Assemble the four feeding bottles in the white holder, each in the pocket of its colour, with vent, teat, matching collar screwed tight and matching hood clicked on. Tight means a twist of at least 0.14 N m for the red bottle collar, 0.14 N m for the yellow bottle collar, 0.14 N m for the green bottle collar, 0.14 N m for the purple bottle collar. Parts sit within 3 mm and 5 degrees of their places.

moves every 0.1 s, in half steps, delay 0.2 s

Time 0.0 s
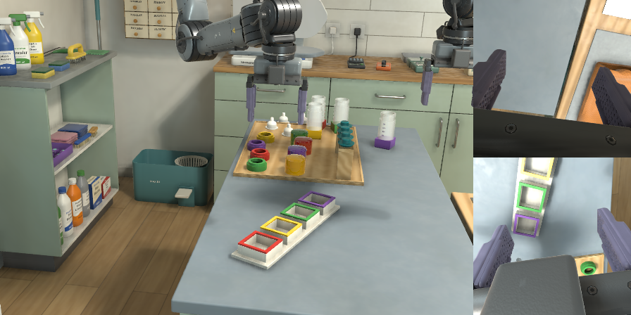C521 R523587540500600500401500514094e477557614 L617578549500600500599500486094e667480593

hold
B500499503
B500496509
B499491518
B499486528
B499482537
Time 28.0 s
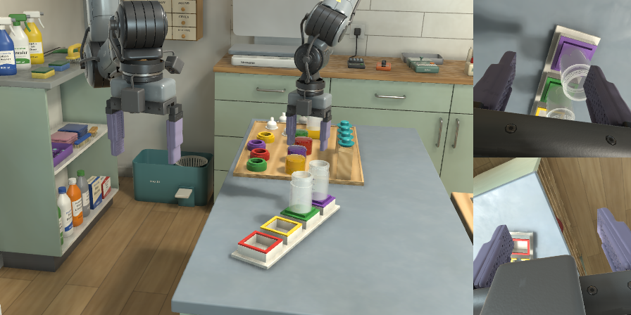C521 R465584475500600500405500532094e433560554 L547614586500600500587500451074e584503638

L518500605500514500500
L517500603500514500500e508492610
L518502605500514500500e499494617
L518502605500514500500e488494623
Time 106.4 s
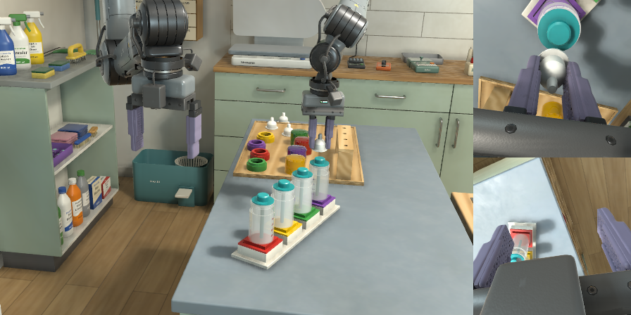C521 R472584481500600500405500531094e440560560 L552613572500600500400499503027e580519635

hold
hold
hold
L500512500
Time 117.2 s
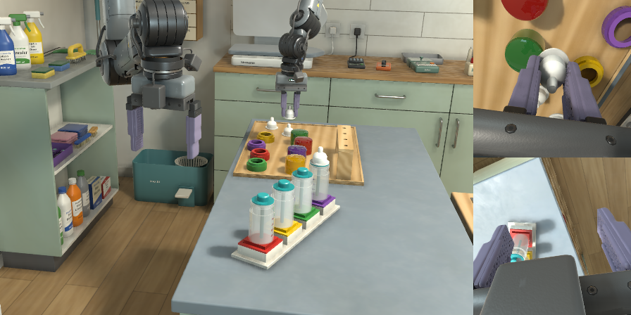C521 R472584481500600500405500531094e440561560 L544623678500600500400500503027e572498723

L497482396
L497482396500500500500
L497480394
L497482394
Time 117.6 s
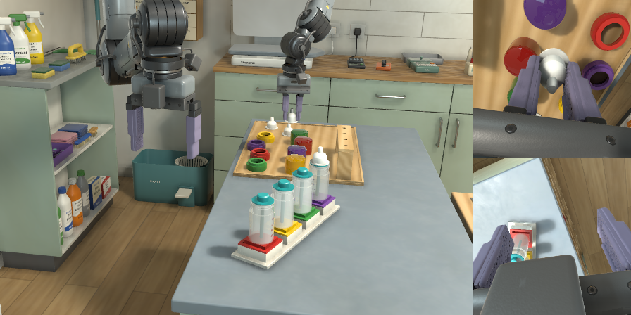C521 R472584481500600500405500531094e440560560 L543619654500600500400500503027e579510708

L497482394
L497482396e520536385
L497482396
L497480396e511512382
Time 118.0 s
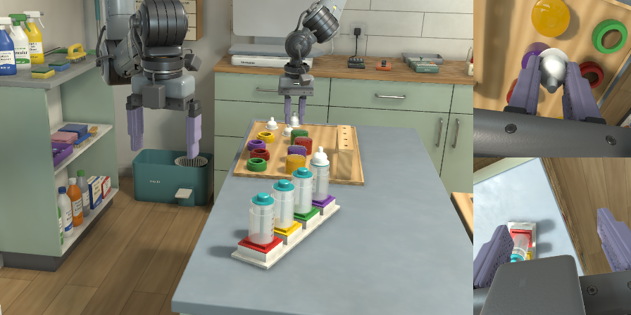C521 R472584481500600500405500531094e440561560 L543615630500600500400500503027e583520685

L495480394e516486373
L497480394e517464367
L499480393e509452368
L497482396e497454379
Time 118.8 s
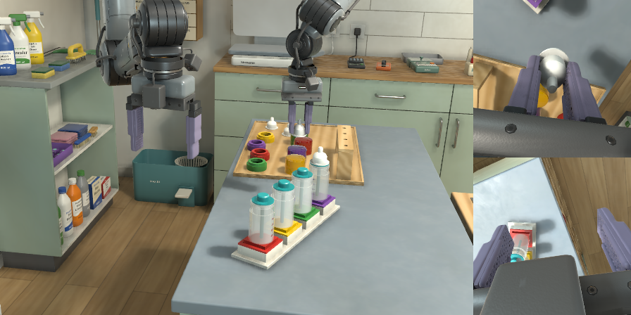C521 R472584481500600500405500531094e440560560 L541606582500600500400500503027e584509631

L495516400
L496534408
L497536428
L499530448
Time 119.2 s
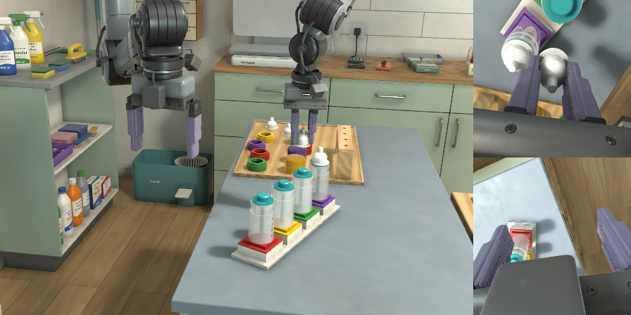C521 R472584481500600500405500531094e440561560 L541608559500600501400500503027e572510615

L503516475
L501506494
hold
hold
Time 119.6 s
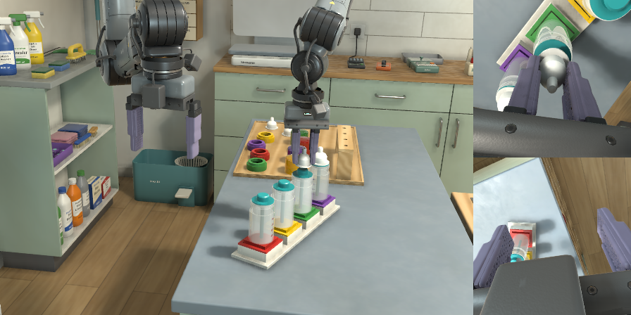C521 R472584481500600500405500531094e440560560 L541613549500600501400500503027e566511609

L498510500
L498518500
L498514500
L500506500
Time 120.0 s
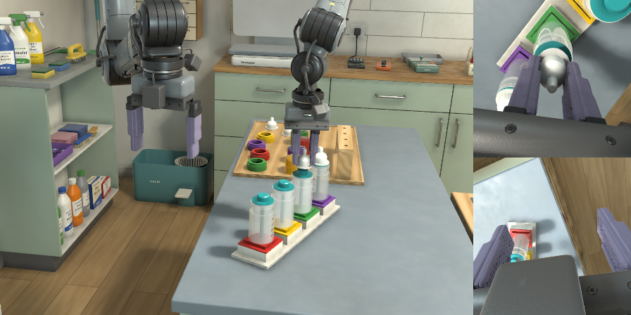C521 R472584481500600500405500531094e440561560 L541615549500600500400500503027e565512609

L500504500
L500504500
L500506500
L500508502
L500510502
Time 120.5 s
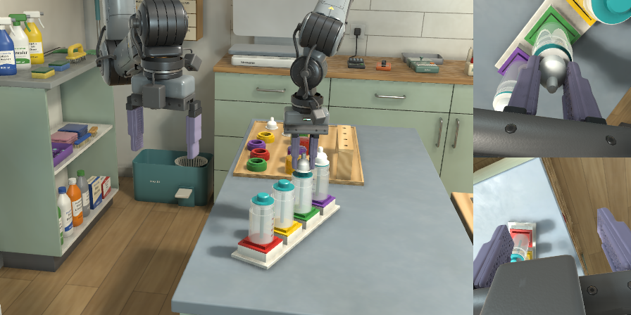C521 R472584481500600500405500531094e440560560 L540616549500600500400500503028e565512609

L500512502500500498505
L500514500
L498508498
L500504500
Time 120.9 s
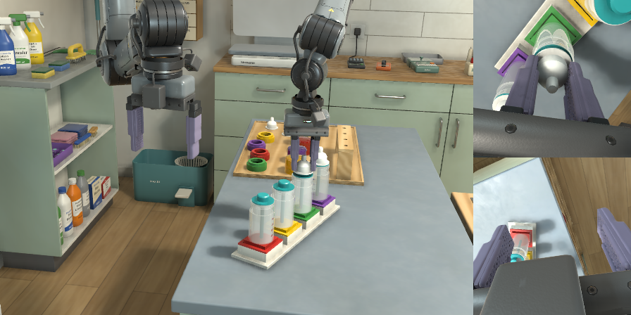C521 R472584481500600500405500531094e440561560 L541618550501600500400501503031e564513609

hold
hold
hold
hold
L500502500500500500515
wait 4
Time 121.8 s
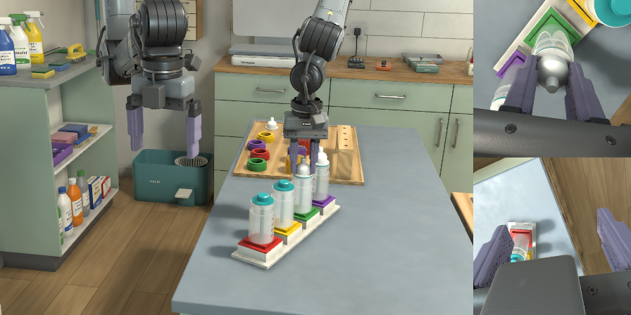C521 R472584481500600500405500531094e440560560 L540618549500600500400500503032e564514609

hold
hold
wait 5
L500474500
L501450504
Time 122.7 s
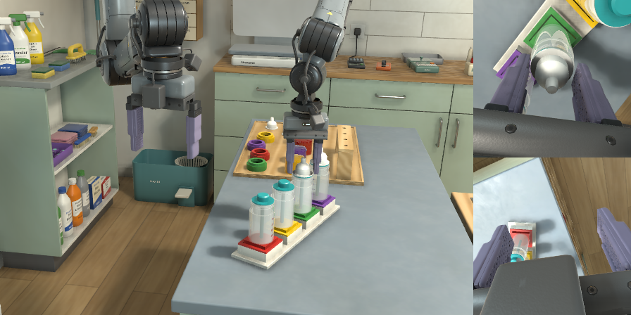C521 R472584481500600500405500531094e440561560 L540619549500600500400500503047e564514609

L507438521500498500500
L510438547500498500503
L514462575500494500500
L514490595500490502500
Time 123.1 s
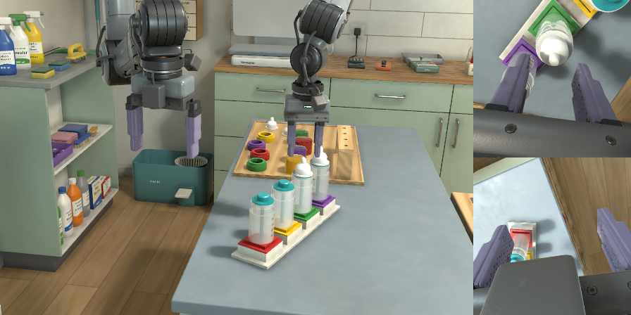C521 R472584481500600500405500531094e440560560 L541606554501600500400501502047e573508614

L513504603500490502500
L513508603502490500500
L511514601502490500500
L511518601500490500500
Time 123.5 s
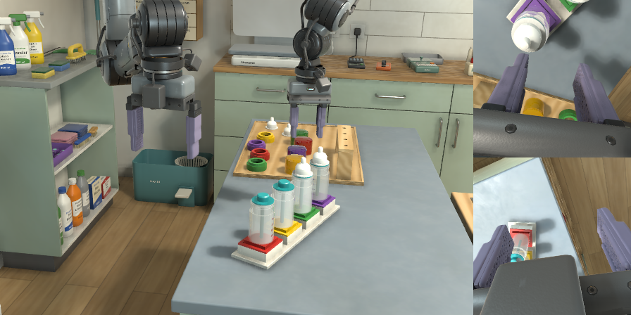C521 R472584481500600500405500531094e440561560 L545605577500600500400500495050e584509632

L509520604500490500500
L507520604502490502500
L507520602502490502500
L505520602500490500500e512496591
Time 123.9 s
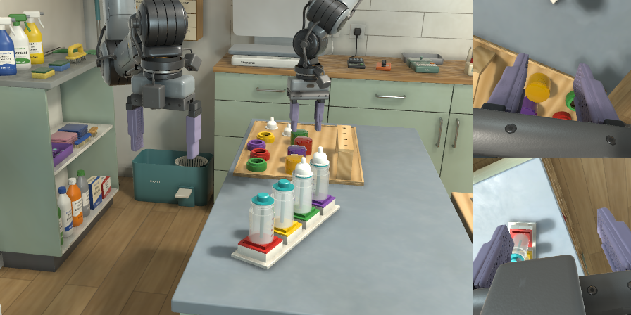C521 R472584481500600500405500531094e440561560 L547609600500600500401500487050e590511652

L503520602500490500500
L503520600500490500500
L501520601500492500500
L499518603500492500500
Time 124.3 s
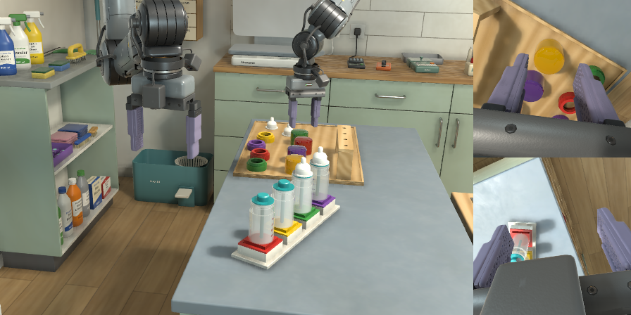C521 R472584481500600500405500531094e440560560 L548614622500600500402500479050e591510673

L499518603500490500500
L497520601500490500500
L495520601500490500500
L493520602500490500500
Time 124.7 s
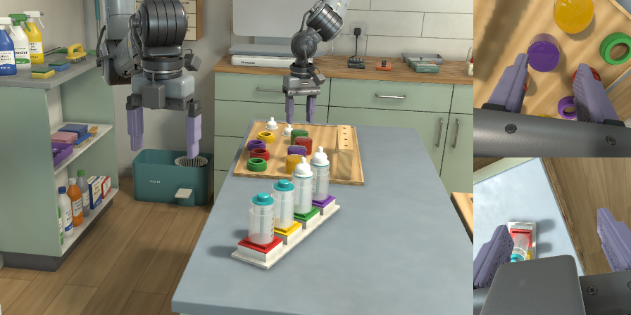C521 R472584481500600500405500531094e440560560 L547618645500600500404500472050e587506696

L493520602500490500500
L491520602498490500500
L489518602498490500500
L489518602500490500500e457472562
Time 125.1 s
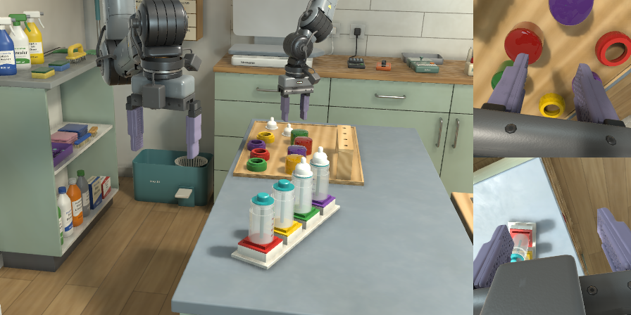C521 R472584481500600500405500531094e440560560 L545622668500600500406500465050e579499715

L488520598500490500500e462478549
L485520601500490500500
L485518601498490500500
L482520599498490500500
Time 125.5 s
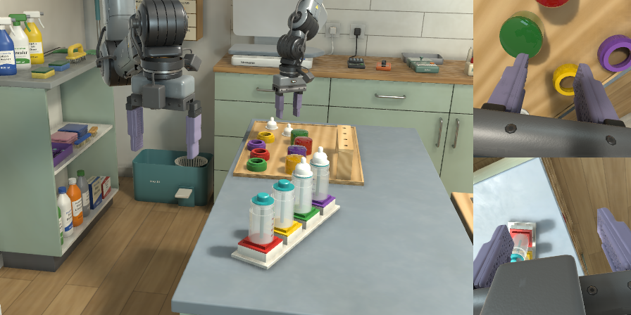C521 R472584481500600500405500531094e440561560 L542627691500600501409500458050e571493726

L481520601500490500500
L480518599500490500500e482502514
L480518597500490500500
L478518594500490500500
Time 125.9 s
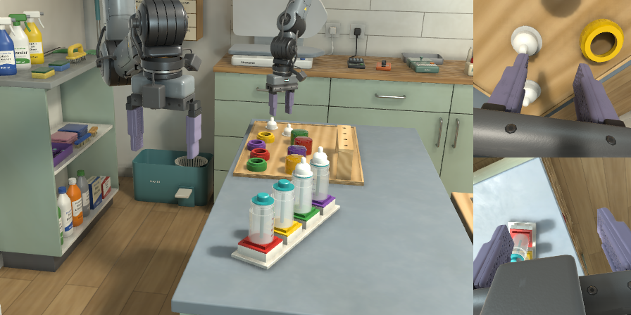C521 R472584481500600500405500531094e440561560 L539631713500600500413500451050e567492730

L483514571500492498500
L484510552500494500500
L494506529
hold
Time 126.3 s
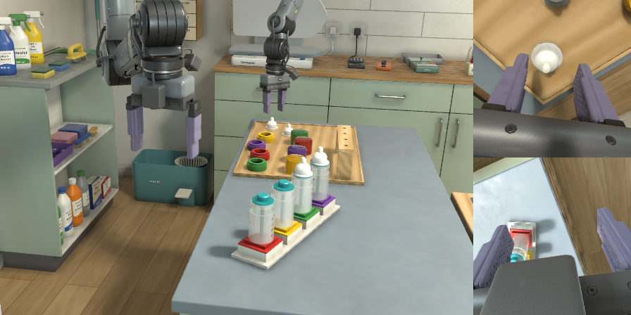C521 R472584481500600500405500531094e440561560 L534634730500600500416500445050e565495731

L500500500
hold
L500504500
L500516500
L498532500
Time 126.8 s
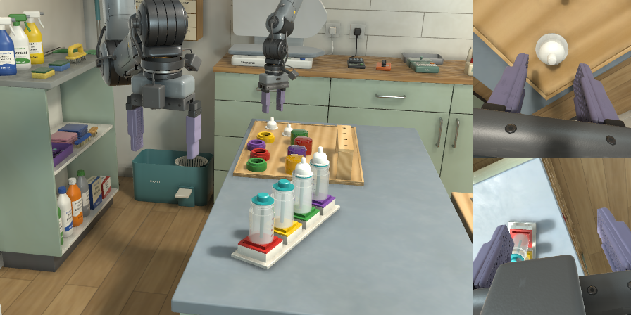C521 R472584481500600500405500531094e440561560 L534634732500600500416500445050e565496731

L498544498
L500548498
L500544500502500500500
L500534502
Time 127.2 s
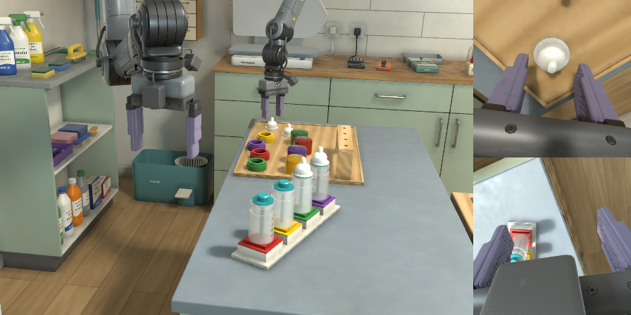C521 R472584481500600500405500531094e440561560 L534642731500600499416500445050e564505728

L500518500
hold
hold
L500498500500500500475
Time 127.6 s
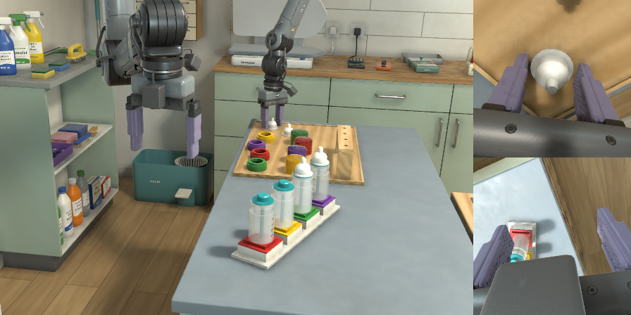C521 R472584481500600500405500531094e440561560 L534648732500600500416500445050e564509726

hold
hold
hold
hold
hold
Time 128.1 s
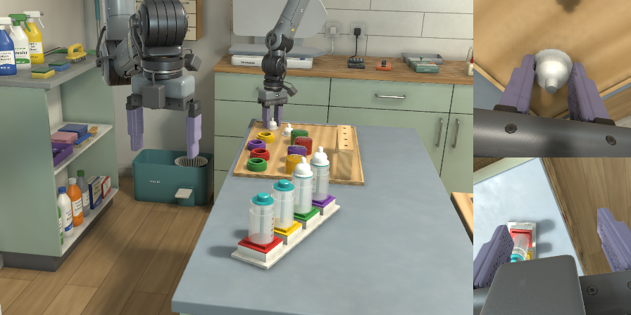C521 R472584481500600500405500531094e440561560 L534648732500600500416500445032e564509726

hold
hold
hold
L501478494
L504454481
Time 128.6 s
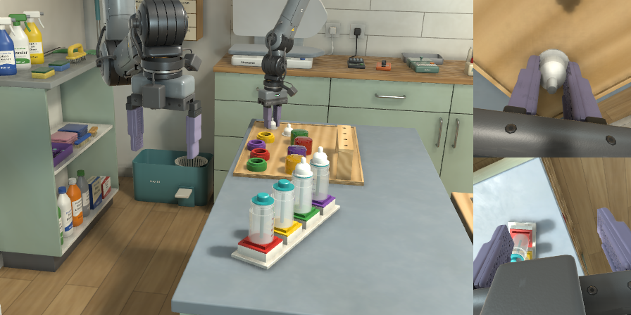C521 R472584481500600500405500531094e440561560 L534648732500600500416500445027e564509726

L511446456
L515450426
L517456409
L516462405
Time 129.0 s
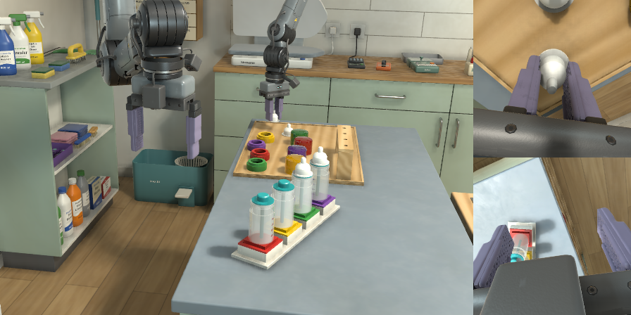C521 R472584481500600500405500531094e440561560 L536637722500600500416500445027e566498729

L516470401
L517478399
L517480399
L517480399
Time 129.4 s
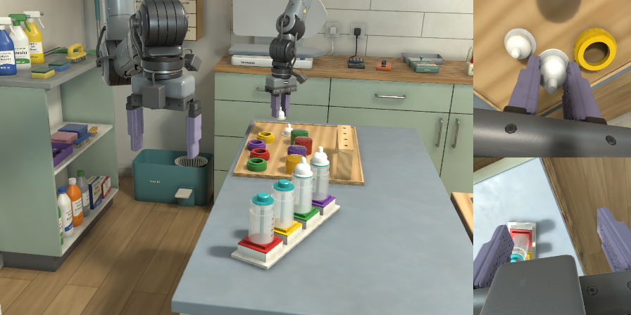C521 R472584481500600500405500531094e440561560 L540630700500600500416500445027e568494728

L517480399
L517480399
L517480399
L517480399
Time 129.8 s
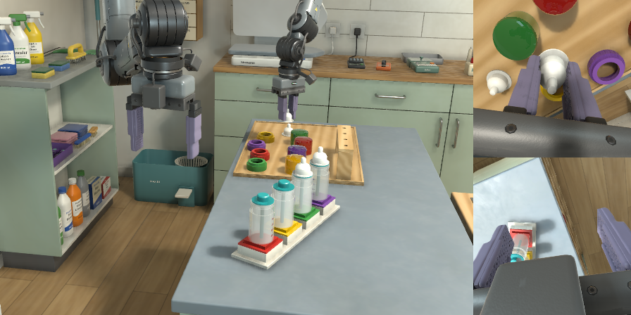C521 R472584481500600500405500531094e440561560 L543626677500600500416500445027e572499723

L517480399e533540439
L517480399e533542429
L519480399e531542424
L518482401e528540418
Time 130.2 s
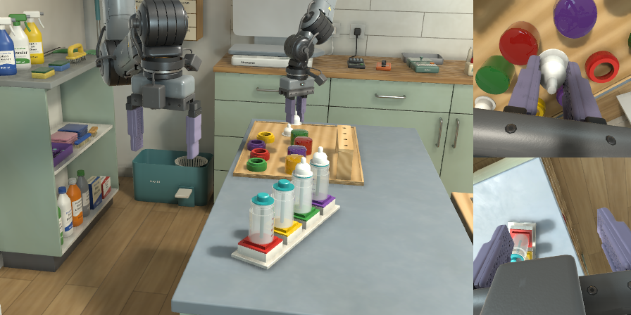C521 R472584481500600500405500531094e440561560 L547621654500600500417500445027e578508711

L517480399e527536412
L515480399e523532408
L517480399e520524407
L517480399
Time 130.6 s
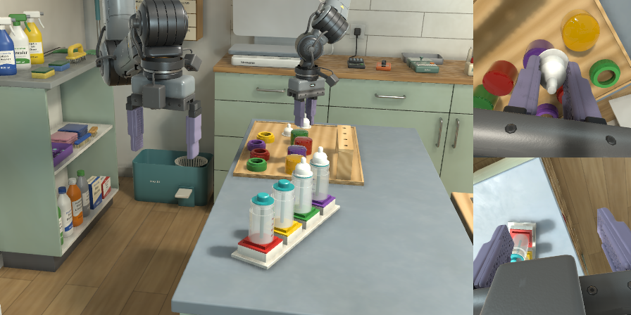C521 R472584481500600500405500531094e440561560 L551616632500600500417500445027e584516692

L517480399
L515480399
L515480399e511488400
L517480399e515468393
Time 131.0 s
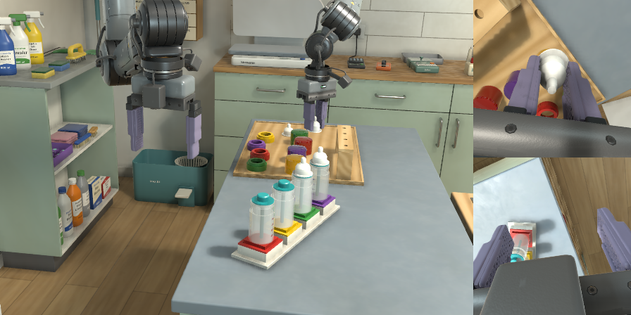C521 R472584481500600500405500531094e440561560 L555612609500600500417500445027e587519670

L519478399e507466398
L516480401e500466403
L516482401e492466406
L518484405e483478417
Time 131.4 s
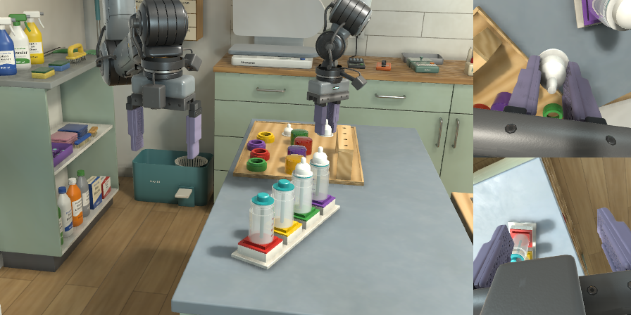C521 R472584481500600500405500531094e440561560 L559607586500600501417500445027e588512647

L514490422e482486436
L507496445e484494456
L504498471
hold
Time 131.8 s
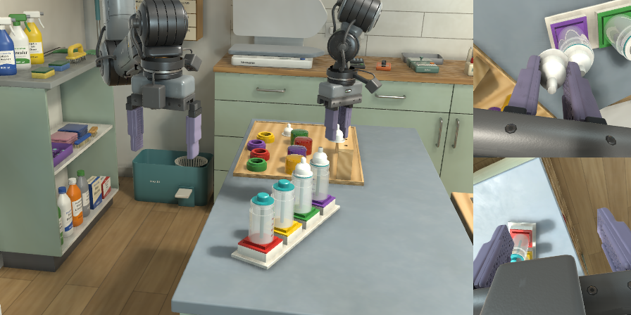C521 R472584481500600500405500531094e440561560 L562605569500600501417500445027e584508632

hold
hold
hold
hold
B500496500
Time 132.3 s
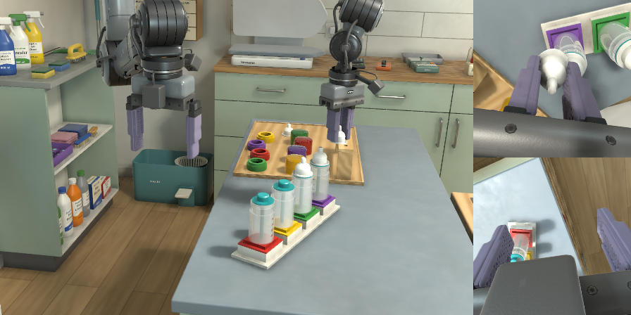C521 R472584481500600500405500531094e440561560 L562605568500600500417500445027e584508631

B499486500
B498473500
B497460500
B496450499
